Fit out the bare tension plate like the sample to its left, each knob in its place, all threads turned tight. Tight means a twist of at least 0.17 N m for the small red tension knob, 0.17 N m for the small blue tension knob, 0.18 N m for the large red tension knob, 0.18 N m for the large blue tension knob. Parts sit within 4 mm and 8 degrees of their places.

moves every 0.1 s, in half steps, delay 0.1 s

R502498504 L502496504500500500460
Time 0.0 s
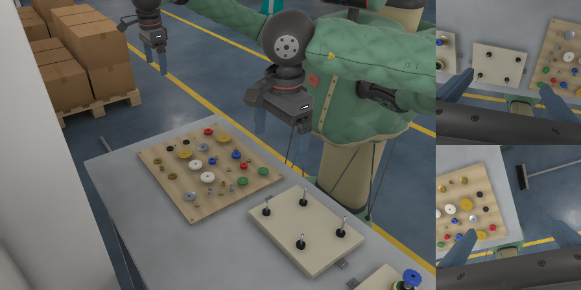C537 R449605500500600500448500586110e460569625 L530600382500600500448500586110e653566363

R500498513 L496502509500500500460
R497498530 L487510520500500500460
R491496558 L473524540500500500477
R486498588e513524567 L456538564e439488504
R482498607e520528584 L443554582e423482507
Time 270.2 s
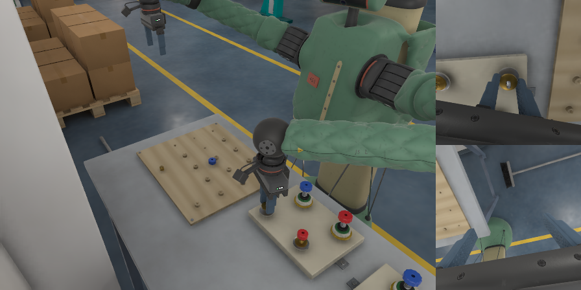C537 R442605543500600500448500586110e472583661 L529658396500600500472500596028e648585356

L503498501
hold
L503504501
L503516501
L503518501
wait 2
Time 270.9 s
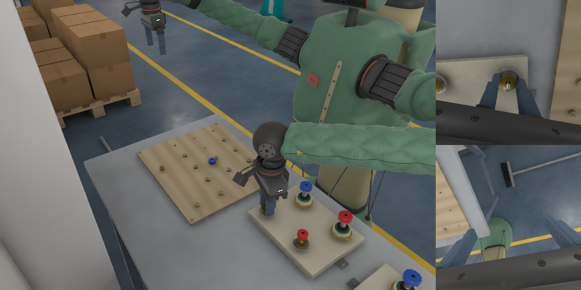C537 R442605543500600500448500586110e472583661 L529662396500600500472500596028e648586356

hold
L501498502500500500510
L501498502500500500508
hold
hold
hold
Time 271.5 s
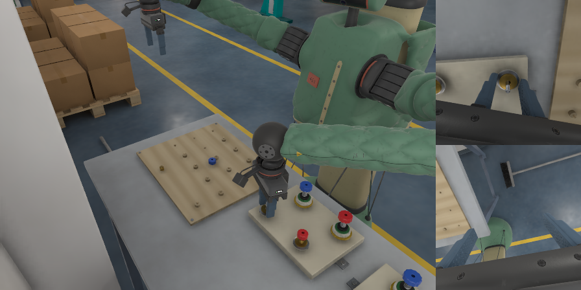C537 R442605543500600500448500586110e472583661 L529662396500600500472500596036e647586356

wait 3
L502482499
L500464500500500500487
L492448506
L479444517500494500500e464470509
L447462538500478500500e428456513
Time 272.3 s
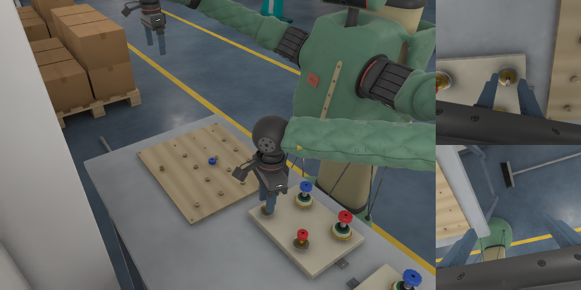C537 R442605543500600500448500586110e472583661 L528656396500600500472500596023e647584357

L415484558500464500500e386454519
L393502571500456500500e357460527
L386510577500454500500e351466534
L386512577498454501500e351472541
L385512579499454503500e350478548
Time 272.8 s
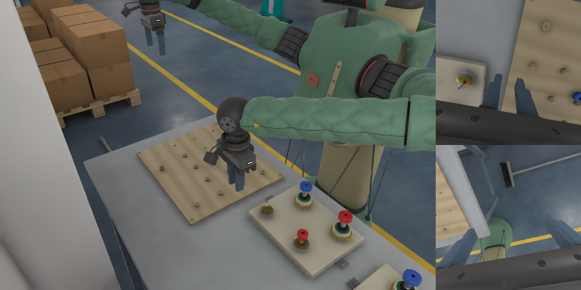C537 R442605543500600500448500585110e472583661 L503653413501600500441500580023e614571365

L386512577501454502500e355486554
L387514574501454502500e360492561
L387512574501454502500e365498565
L385512578499452503500e364502572
L394510571499456503500e379508571
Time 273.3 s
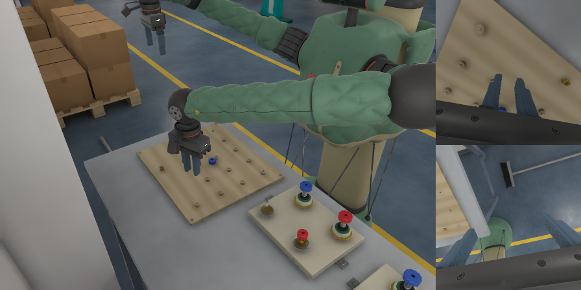C537 R442605543500600500448500586110e472583661 L473657433501600500413501549023e579567381

L404510563501462502500e392512570
L431506546501472502500
L456502529501482502500
L481498512499490503500
hold
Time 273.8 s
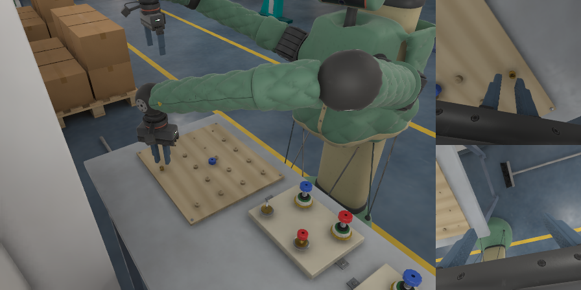C537 R442605543500600500448500585110e472582661 L453659445501600500403501524023e563568392

hold
hold
L502514499
L501530497
L503534496
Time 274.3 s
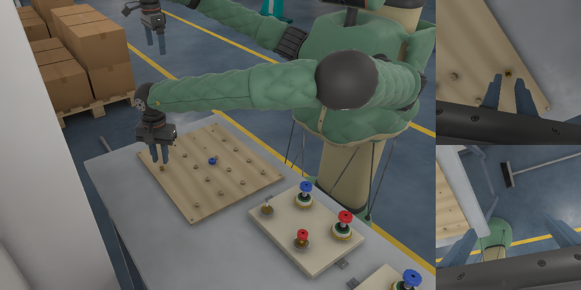C537 R442605543500600500448500586110e472582661 L453661446500600500403500523023e562569392

L504528498
L504514500
hold
L502496499
L502498499500500500487
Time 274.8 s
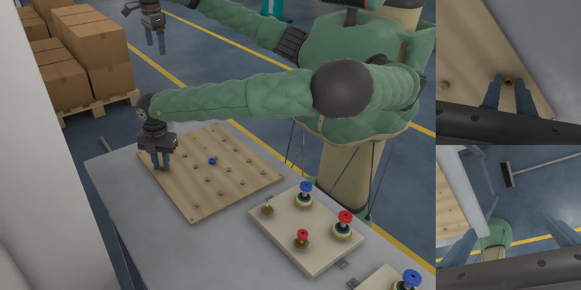C537 R442605543500600500448500586110e472582661 L453666445500600500403500523023e561571391

Le488506508
hold
hold
hold
L502496499500500500497
L502496499500500500497
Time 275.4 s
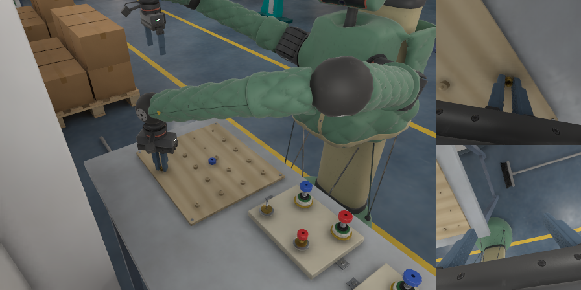C537 R442605543500600500448500586110e472582661 L453666445500600500403500523013e561571392

L502498499500500500497
L504498500500500500497
L504496500501500502497
L502496499501500502506
L502488499
L502474499
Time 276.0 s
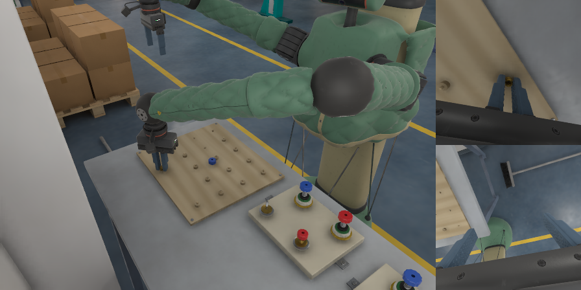C537 R442605543500600500448500586110e472582661 L453666445500600500403500523013e562571392

L509450496
L521424487500502500500e517476498
L547424472500510500500e540474482
L579442452500524500500e568486457
L604472435502532499500e587506437
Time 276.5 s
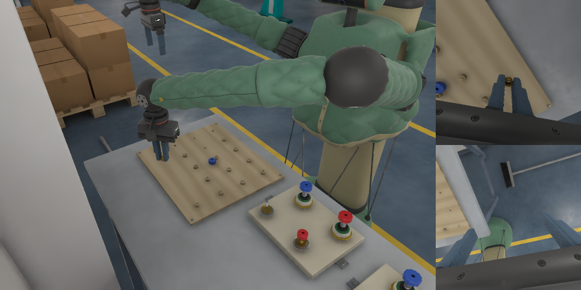C537 R442605543500600500448500585110e472583661 L459652441499600500404500528012e574564386

L613488426502536499500e598514431
L620498422499536498500e605520432
L619498425499534498500e607526438
L617498426499534498500e611526445
L617498426499534498500e615530449
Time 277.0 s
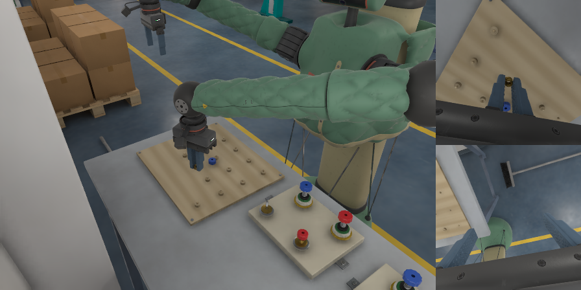C537 R442605543500600500448500586110e472583661 L488650423499600500418499557012e604567369

L621498424499534498500e622534453
L622498421501534497500e624540458
L616500424502534499500e623544465
L608500430500532500500e616546473
L589498445499526498500e589538482
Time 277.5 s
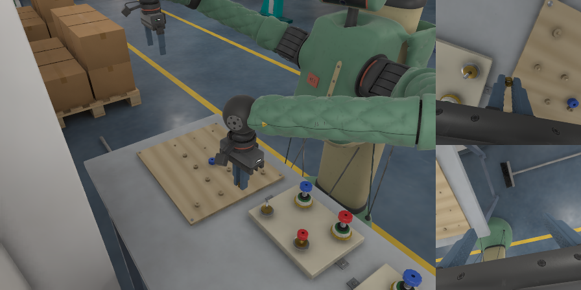C537 R442605543500600500448500586110e472583661 L518650403499600501439499579012e640577359

L560498463499518498500e555526490
L532498479
hold
hold
hold
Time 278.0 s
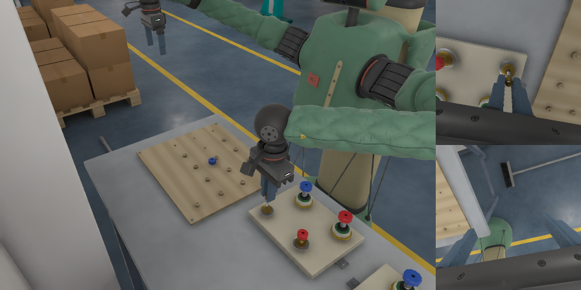C537 R442605543500600500448500586110e472583661 L529650396500600500448500585012e649581358

L503498501500502500500
hold
hold
hold
L503508501
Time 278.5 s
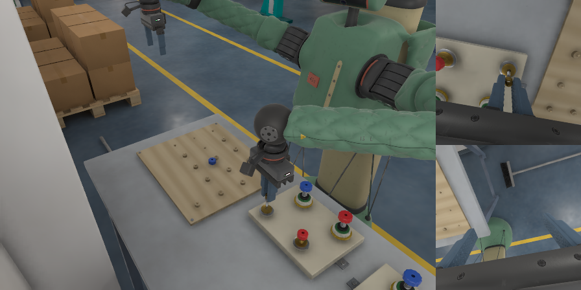C537 R442605543500600500448500585110e472583661 L529650396500600500448500586012e649581358

L503518501
L503530501
L503534501
L503532501
L503522501
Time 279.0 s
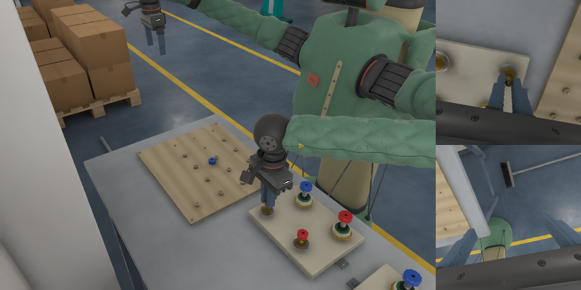C537 R442605543500600500448500586110e472583661 L530658396500600500448500586012e648584357

L503510501
hold
hold
L503498501500500500510
L500498500500500500508
hold
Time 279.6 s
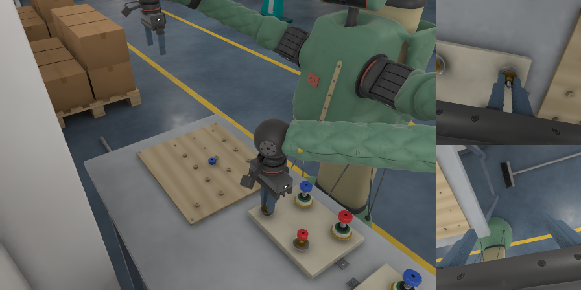C537 R442605543500600500448500586110e472583661 L530660396500600500448500586016e648585356

L503498501
hold
hold
hold
L500484500e490488503
L499470503500500500513
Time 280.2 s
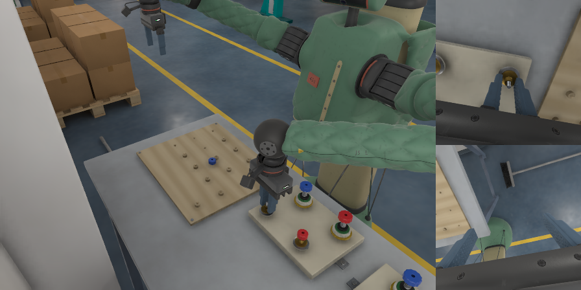C537 R442605543500600500448500586110e472583661 L530659396500600500448500586020e648584357

L495458512
L487456524
L469470549
L451490576e411464513
L438506596e387460520
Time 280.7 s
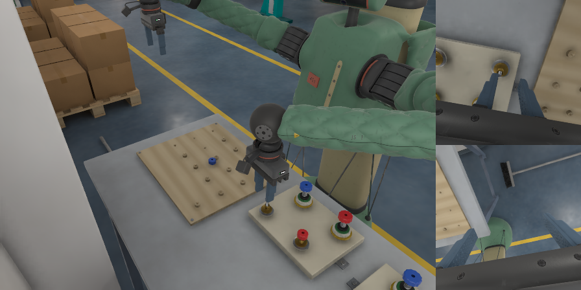C537 R442605543500600500448500586110e472583661 L525651404500600500448500586033e639577359

L435512602e380468524
L433514607e373476528
L432514605e371480533
L435516602e376484537
L438516600e380490542
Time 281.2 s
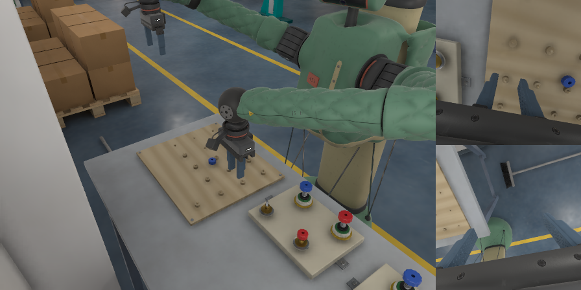C537 R442605543500600500448500585110e472583661 L507655430501600500448501586033e609569367

L441514597e385492546
L449512581
L464506558
L478504536
L492500515
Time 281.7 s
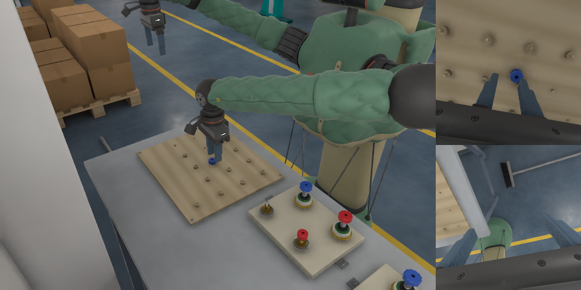C537 R442605543500600500448500585110e472583661 L493659451501600500448500586033e588568376

hold
hold
hold
L502514499
L502530499
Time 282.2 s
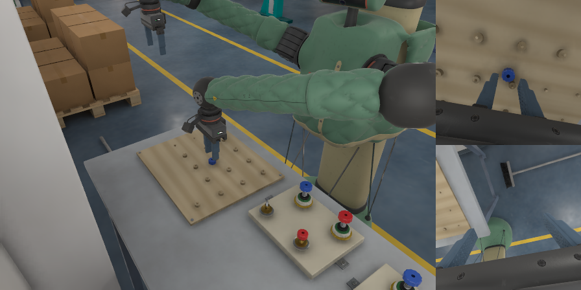C537 R442605543500600500448500586110e472583661 L492659452500600500448500586033e587568376

L502536499e480518501
L502530499
L503516501
L504506500
hold
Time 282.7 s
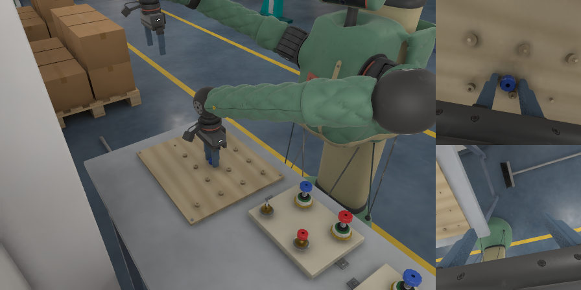C537 R442605543500600500448500586110e472582661 L492667452500600500448500586033e585571376

L502496499500500500479
L502496499
hold
hold
hold
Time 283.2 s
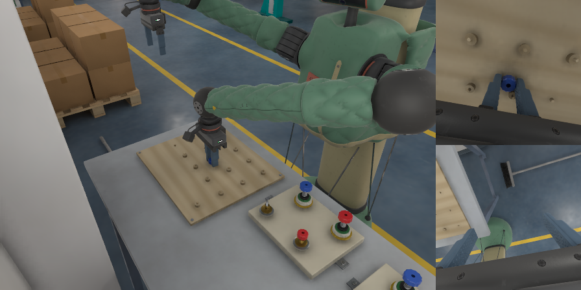C537 R442605543500600500448500586110e472582661 L492667452501600500448500586023e585571376

hold
L502484499
L504466498
L506438495
L514422484500496500500e529474499
L531424455500474500500e555470488
L549440428500450500500e580478476
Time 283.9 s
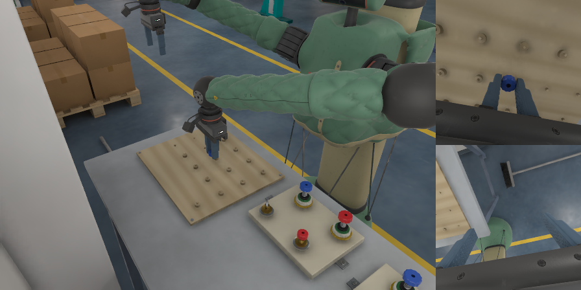C537 R442605543500600500448500585110e472583661 L493656450500600500447500585023e590566375

L563460406500438500500e597492465
L569478396500434500500e601504465
L570484394500434500500e602510467
L572484393498434501500e604514471
L573484392497434499500e604516475
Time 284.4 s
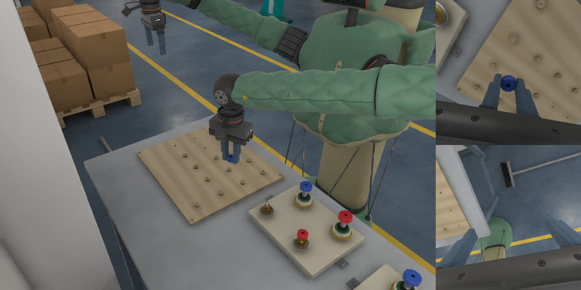C537 R442605543500600500448500586110e472583661 L510646424500600501409499541023e624564366

L572486397499436498500
L564488405500440500500e587552472
L556488414500448500500e574556474
L542492437500462500500e549534487
L526494462499476498500
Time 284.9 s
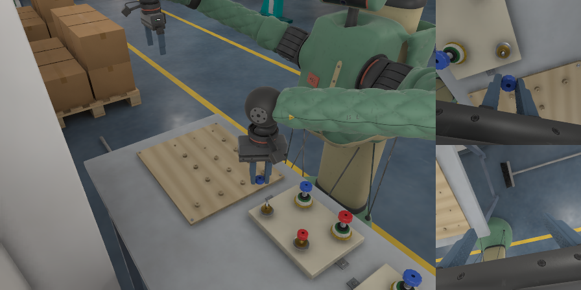C537 R442605543500600500448500586110e472583661 L527643399499600501401499489023e648574360

L513496485
hold
L501496502498500501500
hold
hold
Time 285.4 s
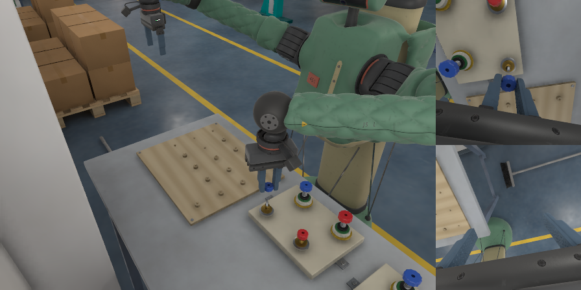C537 R442605543500600500448500586110e472583661 L529643396500600500402500482023e650574360

L503516501
L503536501
L502546499
L502542499500492500500
L503528501500456500500e484500499
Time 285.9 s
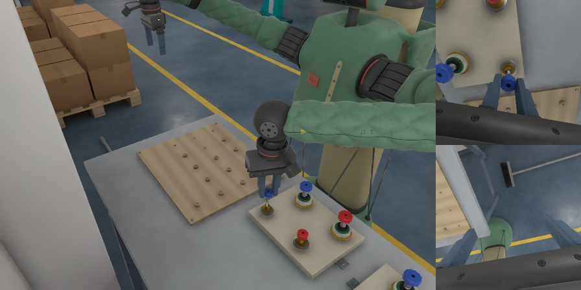C537 R442605543500600500448500586110e472583661 L529649396500600500402500482023e649577359

L503516501500416500500e486488503
L501506502500394500500e485484505
L501506502501396502500
L502506499500432500500
L502506499500476500500
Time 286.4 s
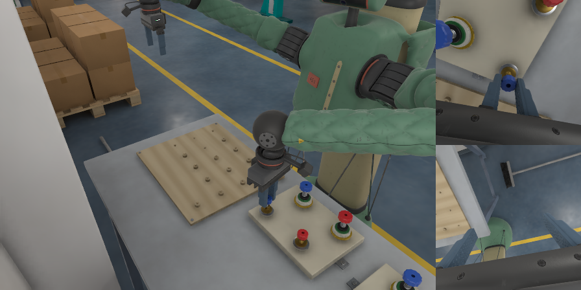C537 R442605543500600500448500586110e472583661 L529654396500600500441500419023e648576359

hold
L503500501
hold
hold
L503500501500546500500e488502499
L503500501500590500500
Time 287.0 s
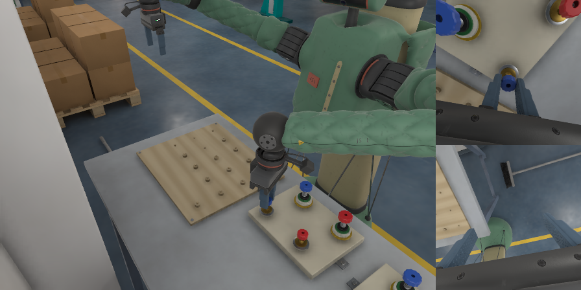C537 R442605543500600500448500586110e472583661 L529655396500600500436500423023e648576359

L503500501500612500500e490516494
L503500501500612500500
L503500501500616500500e490516494
L503500501501616502500
L503500501500614500500e491512496
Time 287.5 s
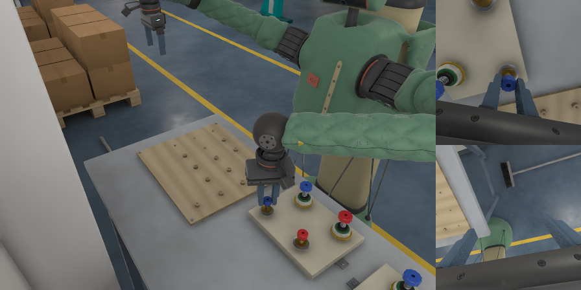C537 R442605543500600500448500586110e472583661 L529655396500600500400500503023e648579358

L503500501500614500500
L503500501500614500500e491514496
L503500501500612500500
L503500501500612500500e491512496
L503500501500616500500
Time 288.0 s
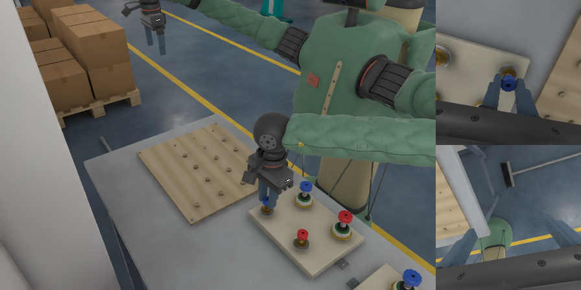C537 R442605543500600500448500586110e472583661 L529655396500600500459500591023e649584357

L503500501500618500500e489512496
L503500501500616500500
L503500501500616500500e489512496
L503500501500614500500
L503500501500616500500e487510497
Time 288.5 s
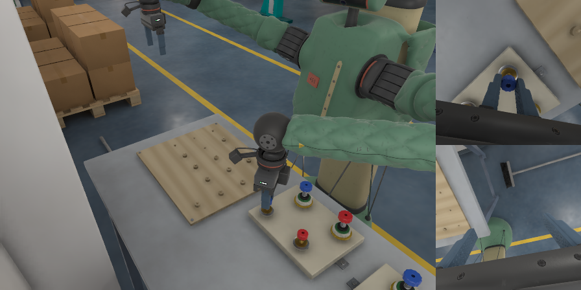C537 R442605543500600500448500586110e472583661 L529655396500600500558500582023e649587356

L503500501500612500500
L503500501500612500500e487510497
L503500501500616500500
L503500501500612500500e487512497
L503500501500612500500
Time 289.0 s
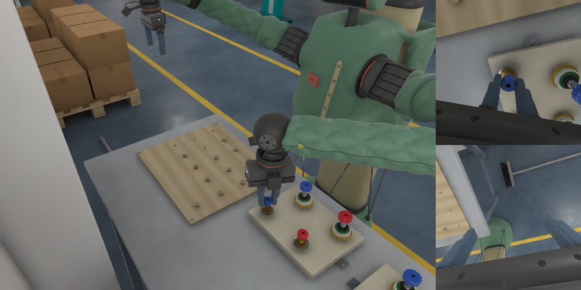C537 R442605543500600500448500586110e472583661 L529655396500600500600500494023e649590355

L503500501500612500500e488506499
L503500501500612500500
L503500501500614500500
L503500501500614500500e489512496
L503500501500614500500
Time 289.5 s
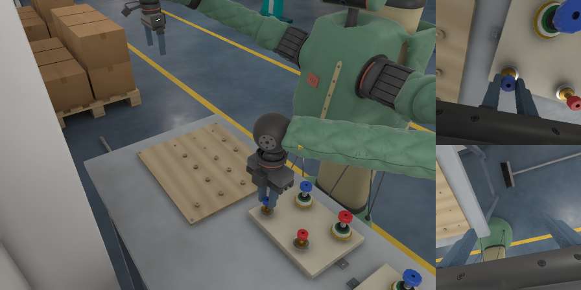C537 R442605543500600500448500586110e472583661 L529655396500600500547500412023e649593355

L503500501500612500500e488504499
L503500501500592500500
L503500501500552500500
hold
hold
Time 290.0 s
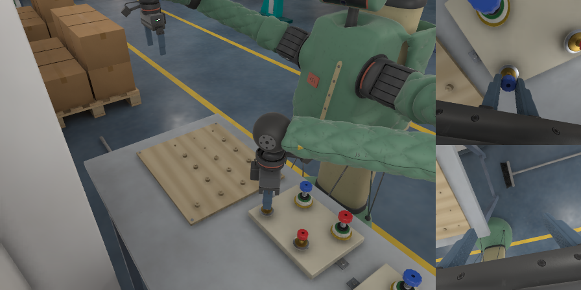C537 R442605543500600500448500586110e472583661 L529655396500600500486500401023e648594354

hold
L503500501500498500510
L503500501500498500509
hold
hold
L502496499500478500500
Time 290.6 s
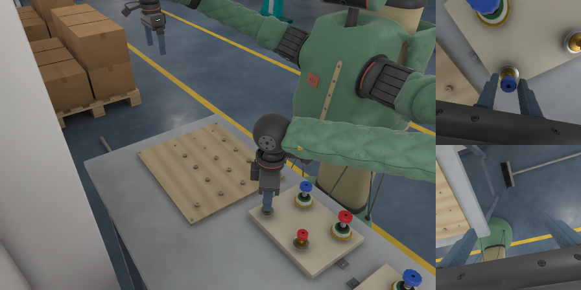C537 R442605543500600500448500586110e472583661 L529656396500600500486500401032e648594354

L503496501500436500500
L503496501500402500500e492488502
L503496501500390500500
L501494502498386501500
L501498502500388500500e487492502
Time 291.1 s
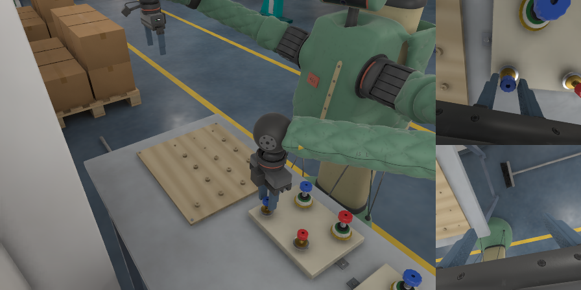C537 R442605543500600500448500586110e472583661 L529655396500600500561500421032e649592355

L500498500500386500500
L502496499500386500500e490486503
L503498501500386500500
L503496501500388500500e490488503
L503498501500386500500
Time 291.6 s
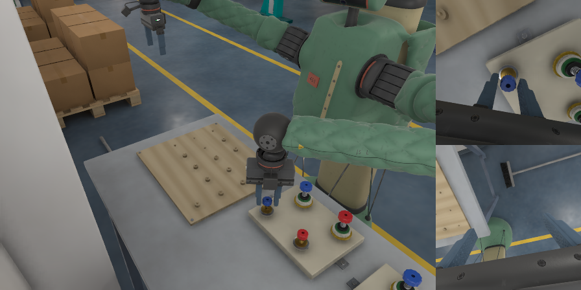C537 R442605543500600500448500586110e472583661 L529656396500600500599500511032e649589355

L500496500500386500500e490486503
L503498501500388500500
L503496501500388500500e488486504
L503498501500386500500
L501498502500388500500e486488503
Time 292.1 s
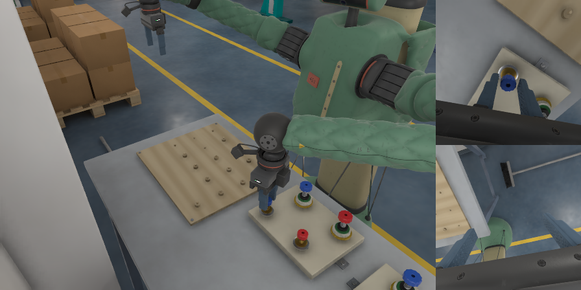C537 R442605543500600500448500586110e472583661 L529655396500600500543500590032e649586356

L501498502500388500500
L501496502500386500500e487484504
L502498499500386500500
L502496499500388500500e488486504
L503496501500388500500
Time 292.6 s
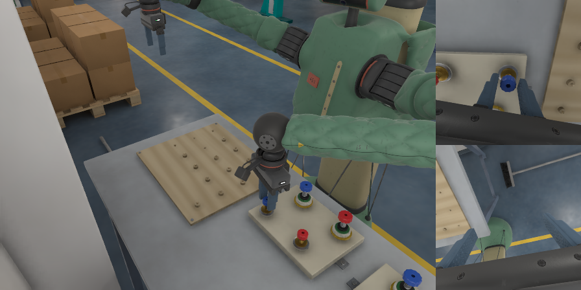C537 R442605543500600500448500586110e472583661 L529655396500600500446500584032e648583357

L503498501500386500500e488484504
L503500501500390500500
L502496499500386500500e489482505
L503496501500402500500
L501496502500440500500
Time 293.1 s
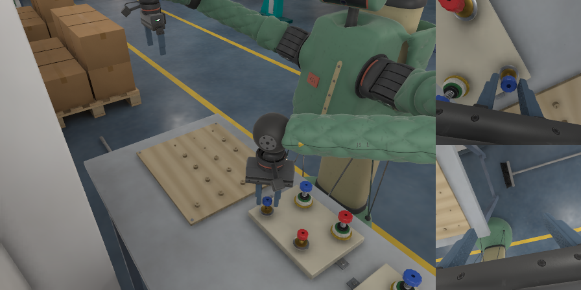C537 R442605543500600500448500586110e472583661 L529655396500600500400500500032e648579358

L501498502500480500481
hold
hold
hold
L503498501500514500500
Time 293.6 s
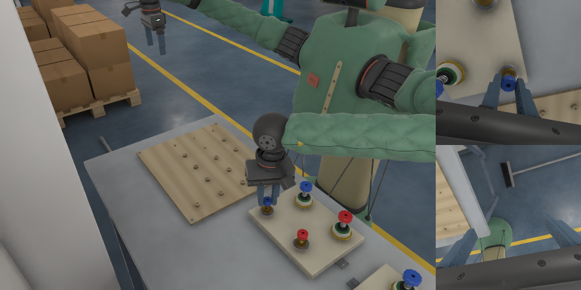C537 R442605543500600500448500586110e472583661 L529655396501600500400501491023e648579358

L503498501500554500500e492504497
L503498501501592502500
L503498501500610500500e491512496
L503498501500612500500
L503498501501614502500e491516496
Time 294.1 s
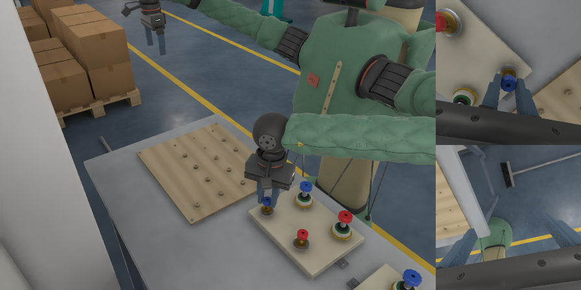C537 R442605543500600500448500586110e472583661 L529655396500600500422500562023e648582357

L503498501500614500500
L503498501500614500500e489512496
L503498501500614500500
L503498501500612500500e489512496
L503498501502612499500
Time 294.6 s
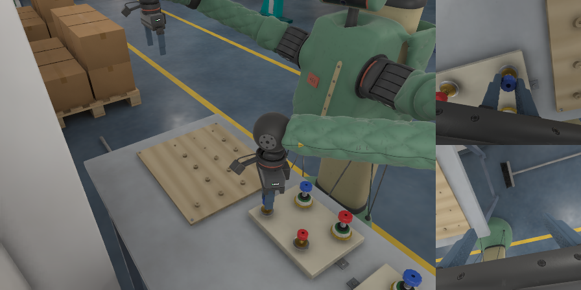C537 R442605543500600500448500586110e472583661 L529655396500600500512500599023e649586356

L503498501500614500500e487510497
L503498501500612500500
L503498501500614500500e486512498
L503498501500612500500
L503498501500612500500e488506499
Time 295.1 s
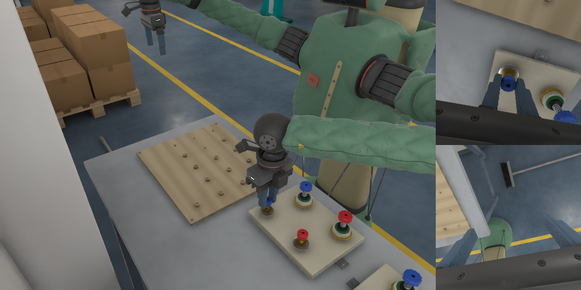C537 R442605543500600500448500586110e472583661 L529655396500600500591500542023e649589355

L503498501500614500500
L503498501500614500500
L503498501499614498500e489508496
L503498501500612500500
L503498501500612500500e486510498
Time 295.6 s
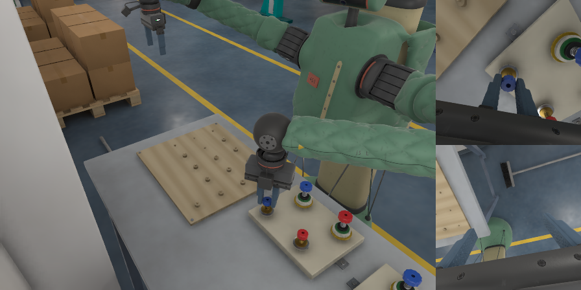C537 R442605543500600500448500585110e472583661 L529656396500600500583500444023e649591355

L503498501499612498500
L503498501500612500500e490506498
L503498501500612500500
L503498501500606500500
L503498501500566500500e488504499
